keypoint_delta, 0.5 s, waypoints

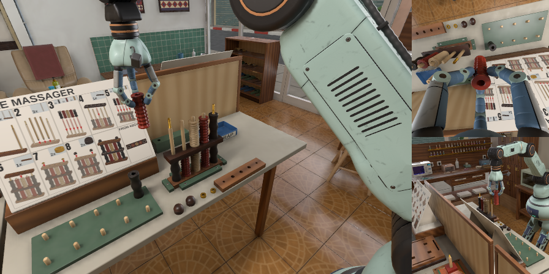R -183 204 524, 0 100 -1, -100 0 7, 28, tips 0 -21 146, 19 11 146, -19 11 146. Base. Camera 1360, -1 53 85, 100 2 0

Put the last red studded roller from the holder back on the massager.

R590477557486500501516501500t500512495i486491493m515491493 B500500500
